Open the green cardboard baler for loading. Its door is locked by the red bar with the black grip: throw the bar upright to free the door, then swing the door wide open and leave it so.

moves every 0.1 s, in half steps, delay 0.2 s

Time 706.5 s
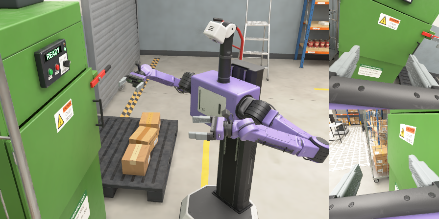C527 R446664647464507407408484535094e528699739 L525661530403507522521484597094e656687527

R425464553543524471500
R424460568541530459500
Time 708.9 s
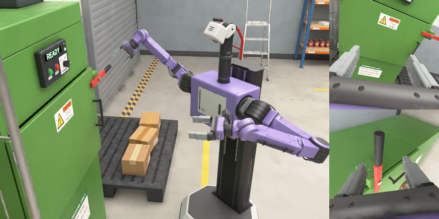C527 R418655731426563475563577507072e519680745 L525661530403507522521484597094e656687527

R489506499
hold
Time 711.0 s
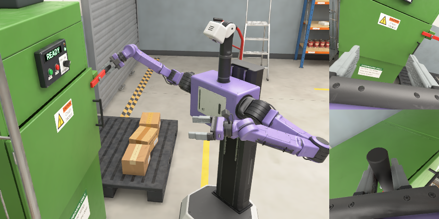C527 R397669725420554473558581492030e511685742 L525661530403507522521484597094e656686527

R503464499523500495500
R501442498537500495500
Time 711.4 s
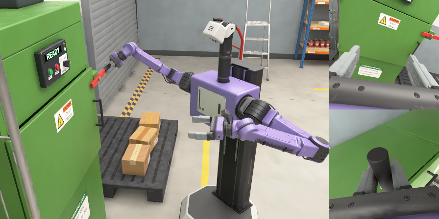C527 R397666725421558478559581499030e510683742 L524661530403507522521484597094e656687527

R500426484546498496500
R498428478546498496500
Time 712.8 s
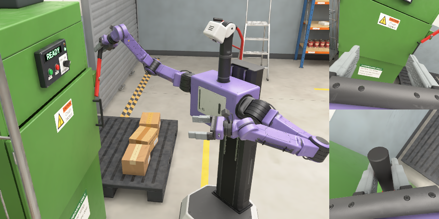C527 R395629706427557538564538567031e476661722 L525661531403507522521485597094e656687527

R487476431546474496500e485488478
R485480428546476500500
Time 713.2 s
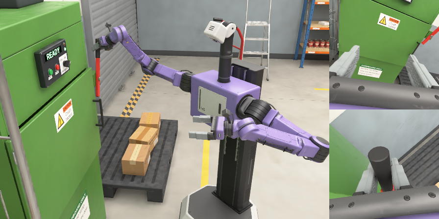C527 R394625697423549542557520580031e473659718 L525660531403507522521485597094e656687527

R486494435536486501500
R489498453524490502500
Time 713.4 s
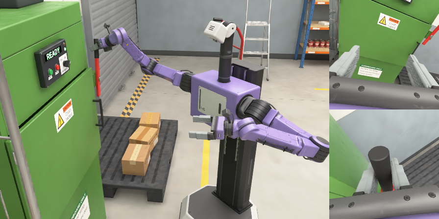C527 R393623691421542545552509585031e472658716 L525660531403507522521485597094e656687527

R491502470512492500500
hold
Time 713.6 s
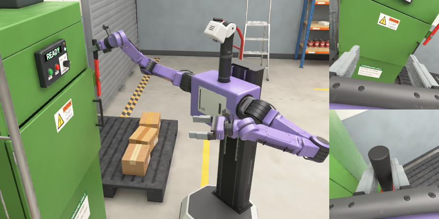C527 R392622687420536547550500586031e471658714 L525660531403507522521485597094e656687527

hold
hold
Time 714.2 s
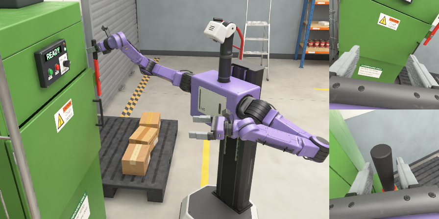C527 R392623684419535546549497587052e470657713 L525661530403507522520484597094e656687527

R564514476498494499500
R575528468496488495500
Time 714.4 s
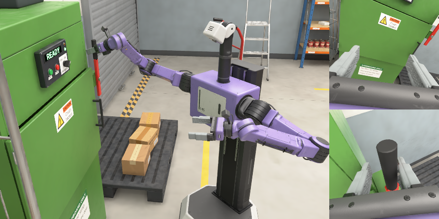C527 R393623682418535546548497588052e470657713 L525661530403507522520484597094e656686527

R575548464494480490500
R569564465492470486500
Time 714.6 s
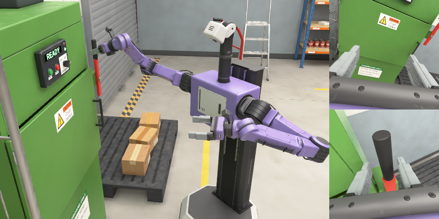C527 R399624680417536544546497589052e471657715 L525661530403507522521484597094e656686527

R558580470494464483500
R548592476494462483500
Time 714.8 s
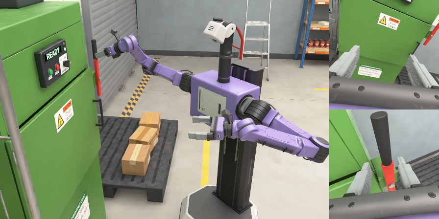C527 R406629677416539537540498592052e473658718 L525661530403507522521484597094e656686527

R537604479494462481500
R528614481494462481500
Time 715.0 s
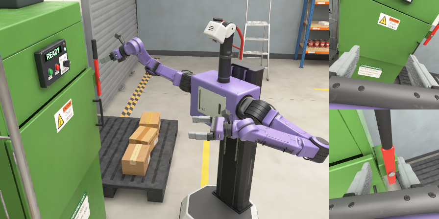C527 R412636674414543527529498596052e477661723 L525661530403507522521484597094e656686527

R520620481495462479500
R511626481495462479500
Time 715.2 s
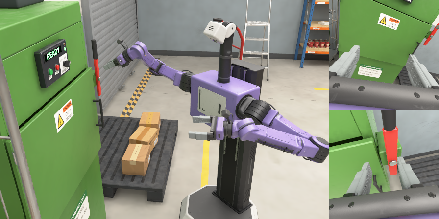C527 R415646672414548516517498599052e483664729 L525661530403507522521484597094e656686527

R501626478496464482500
R493626476498466483500
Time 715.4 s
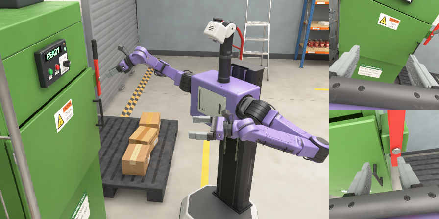C527 R416657671416554506505498600052e490667734 L525661530403507522521484597094e656687527

R488622473500468484500e538516519
R481620472502470485497e524506511
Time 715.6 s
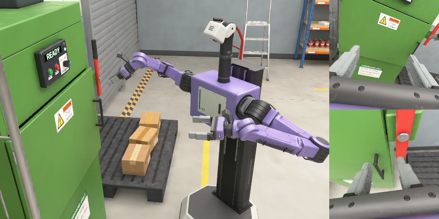C527 R416671668420559494491499600052e498671739 L525661530403507522521484597094e656687527

R478610470501472487500
R471598470501476489500
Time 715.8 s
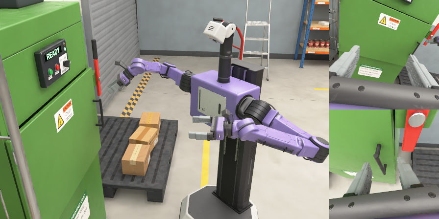C527 R415679666423562488484499599052e500672740 L525661530403507522521484597094e656687527

R460582473
R448570478500494496497
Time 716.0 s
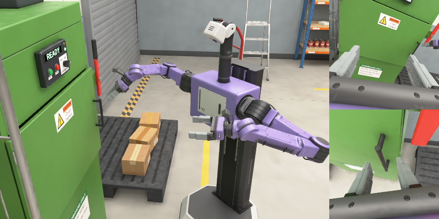C527 R413689663427565482476500597049e501672740 L525661530403507522521484597094e656687527

R444558481
R447550484500498500500
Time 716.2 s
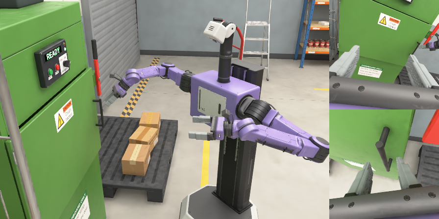C527 R410697661429567479472500596046e499672739 L525661530403507522521484597094e656687527

R457538488
R467528493
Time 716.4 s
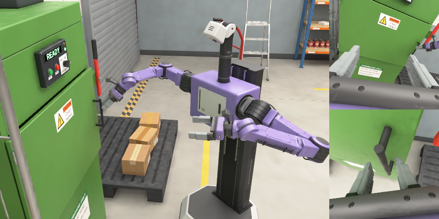C527 R404702659429568479472501596046e496671737 L525661530403507522521484597094e656687527

R480516496
R489508499
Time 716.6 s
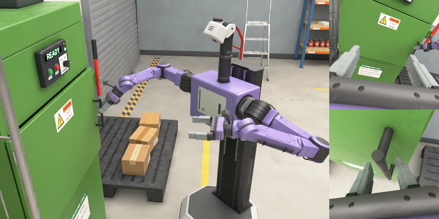C527 R401705658429567478471500596046e493671736 L525661530403507522521484597094e656687527

R496504498
hold
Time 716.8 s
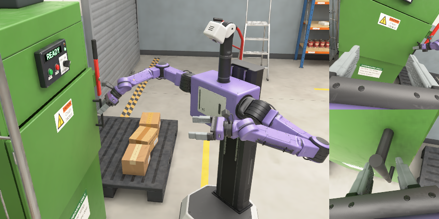C527 R399707658429567478471500596046e491671735 L525661530403507522521484597094e656687527

hold
R500500500500500500460
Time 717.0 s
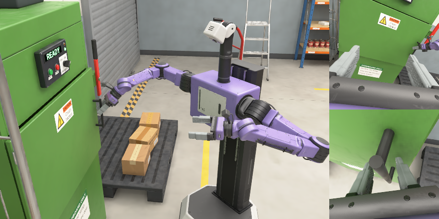C527 R399707658429567478471500596046e491671735 L525661530403507522521484597094e656687527

R500500500500500500460
R500498500500500500469
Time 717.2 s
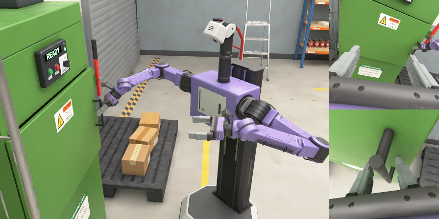C527 R399707658429567478471500596032e491671735 L525661530403507522521484597094e656687527

hold
hold
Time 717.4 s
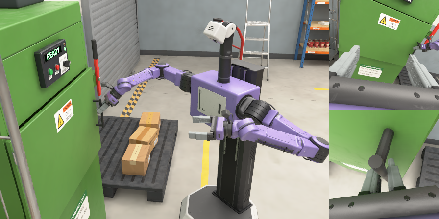C527 R399707658429567478471500596018e491671735 L525661530403507522521484597094e656687527

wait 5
R522496494500494500500
R546496487500486500500
R579496477500474500500
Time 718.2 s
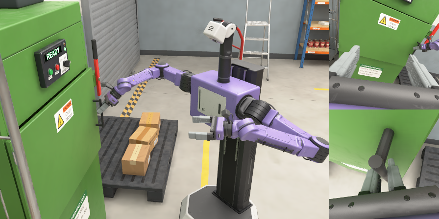C527 R399707658429567478471500596018e491671735 L525661530403507522521484597094e656687527

R604496468500466500500
R612496463502462501500
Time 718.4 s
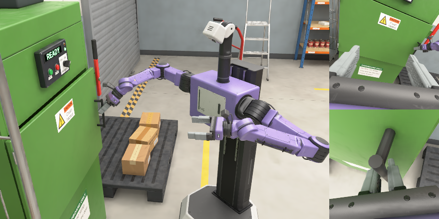C527 R403707657430567475467500594019e492671736 L524661530403507522521484597094e656687527

R608496461500462500500e559506526
R593496464500466500500
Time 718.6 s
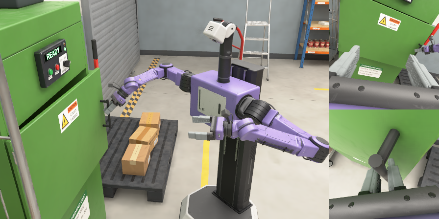C527 R413707654433567469458500591019e498672738 L525661530403507522521484597094e656687527

R572496469500474500520
R543496480500484500500
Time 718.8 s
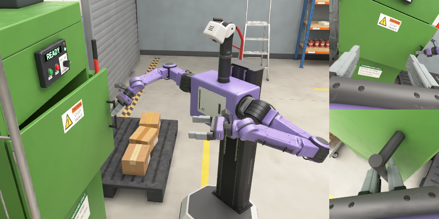C527 R422707651437567461448500585019e503673741 L525661530403507522521484597094e656687527

R519498490
hold
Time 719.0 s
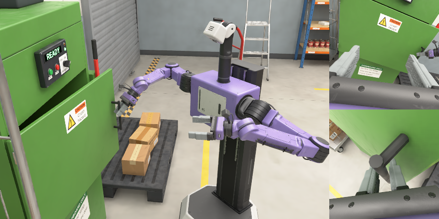C527 R428707648439567457442500581038e507673742 L525661530403507522521484597094e656687527

R503502504500496500500
R521504521500488500500
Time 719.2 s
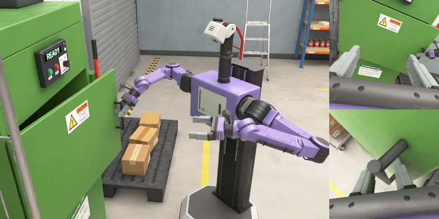C527 R430706648440567456440500580039e508674743 L525661530403507522521484597094e656687527

R540506543500478500500
R546514569497468501500
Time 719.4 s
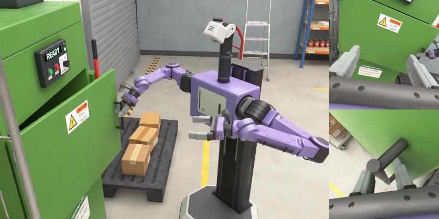C527 R430707648441567455439500579039e508674743 L525661530403507522521484597094e656687527

R535524586496460503500
R508540593496456503500
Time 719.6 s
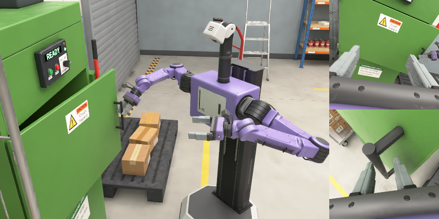C527 R435708654446567449431500573039e520675745 L525661530403507522521484597094e656687527

R482552591496454503484
R451566576496452503500
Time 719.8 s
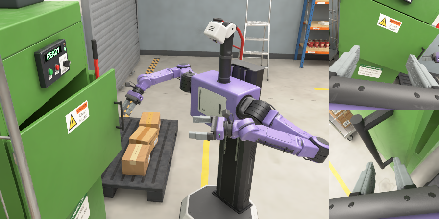C527 R437711663453566441422500563039e530676746 L525661530403507522521484597094e656687527

R431574558494448503470
R416578529495446502500
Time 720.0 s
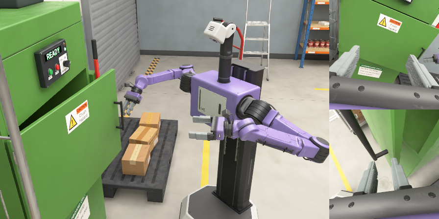C527 R435715669459565436416500554023e531677746 L525661530403507522521484597094e656687527

R411576499495448502500
R415568464496448503500
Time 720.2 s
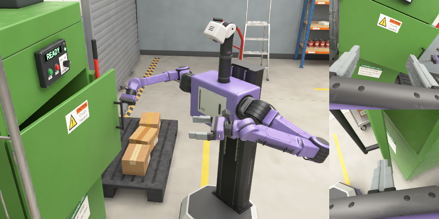C527 R428722674470563428408501539000e525680745 L525661530403507522521484597094e656687527

R426558436496450503500
R449538415498454504500
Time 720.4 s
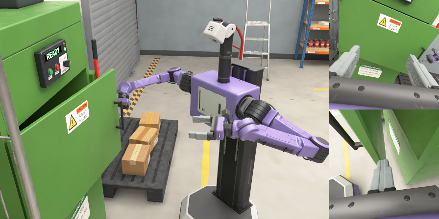C527 R420729673482561423403502523000e512681743 L525661530403507522521484597094e656687527

R479522411498460504500
R518508430501474503500
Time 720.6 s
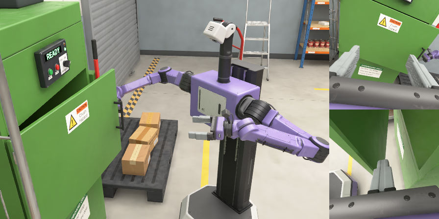C527 R413734667495560420400501507000e497679737 L525661530403507522520484597094e656687527

R554502457502486501500
R583496473502492501500
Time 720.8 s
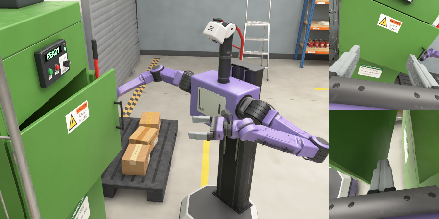C527 R412736658505559419400501495000e485674730 L524661530403507522520484597094e656687527

R603490470502490501500e564530542
R617488457502486501500
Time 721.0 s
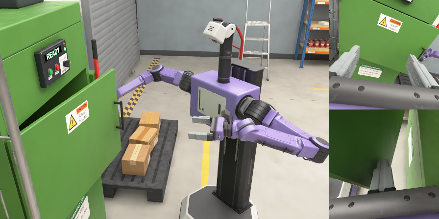C527 R417736655507560420400500492000e485674730 L524661530403507522521484597094e656687527

R622488444504484500500
R623486431503486499500
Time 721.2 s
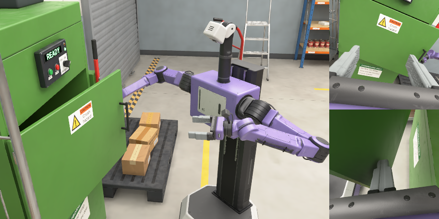C527 R430735651510561421401500487000e493678736 L525661530403507522521484597094e656687527

R618486423502486501500 L498498499
R614488417502488501500 L496488495497494496500
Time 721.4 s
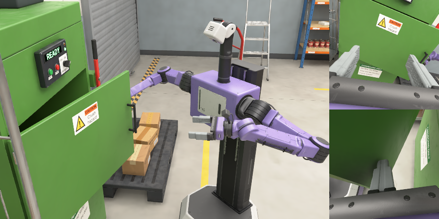C527 R438734647513561422401500483000e496679737 L525661530403507522521484597094e656687527

R610488412502488501500 L490472490498486492495
R607488406501488498500 L481454485496476486500
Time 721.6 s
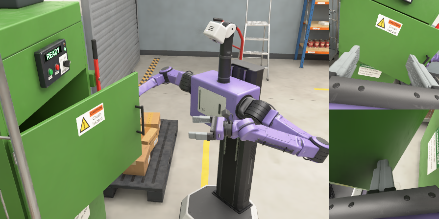C527 R449733639516562423402500479000e499680738 L525661530403507522521484597094e656687527

R603488404501488498500 L474436486495468484483
R601488403501490498500 L469420494494460478500
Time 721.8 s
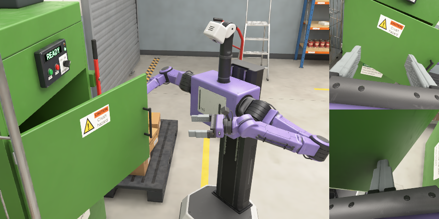C527 R462731629519563425403500475000e498679738 L523657529402512515513485598089e655681524

R601488405502492501500 L473412508495452477482
R600488405500494500500 L485418528496446475500
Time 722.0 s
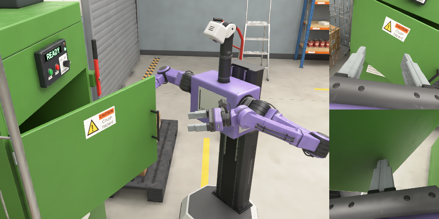C527 R469731622521563425404500472000e496678737 L521652528402517506504486599072e653677522

R600488405500494500500 L502434547498444474482
R599488404500494500500 L517458557501444473500
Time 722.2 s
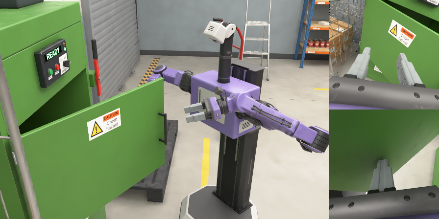C527 R478730613523564426405500470000e490676733 L518644529403525491488489599054e648668517

R596490404e402446384 L525476557504446472482
R592490404500496500500e411456367 L525486550507446472500
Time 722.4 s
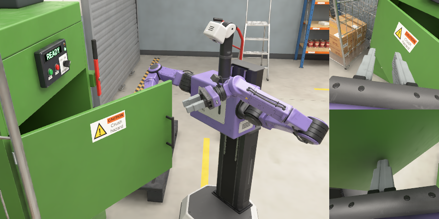C527 R487729605524564427405500468000e482671727 L519638534409532475470491595036e640656513

R591490402500496500500e424476360 L522486544508446473482e416370541
R586490397 L516484541512444475500e410382551
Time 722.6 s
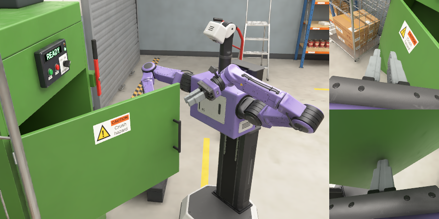C527 R496728596525564428406500467000e472666717 L521636539417540460454493588018e633643514

R585490392 L513484539514446475500e409398557
R582488385 L509488537515448476500e419412565
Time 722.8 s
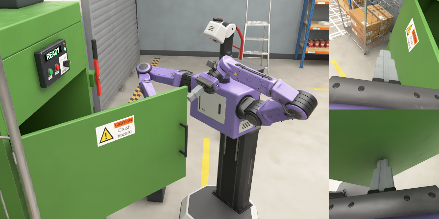C527 R504727587527565429406500465000e465663704 L523634543429548448439495579000e626631517

R577486380 L508494534516450479500
R573488376497502501500 L508500527516458484500
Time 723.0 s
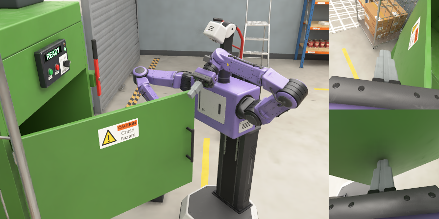C527 R512726578527565429406500465000e460664690 L524633546443555439426497567000e618621522

R570490374497504501500 L508508518513468489500
R564490371 L510532503508482493500
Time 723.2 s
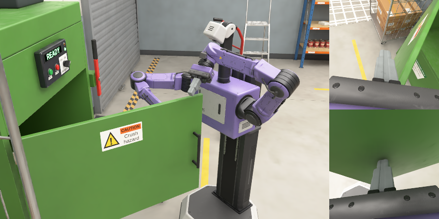C527 R521725564527565429406500465000e458667668 L525633550459563434414499552000e609611531

R560490371498506499500 L513560484502490496500
R555490368498506499500 L519590462
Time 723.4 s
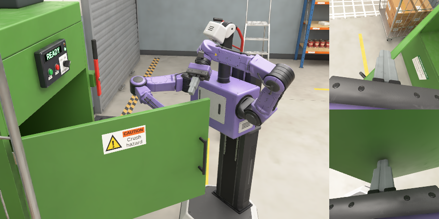C527 R526724556526564428406500466000e459668661 L525633551465566433411500546000e608610533

R548492367497506501500 L527604442497498501500
R541492372497506501500 L536604422
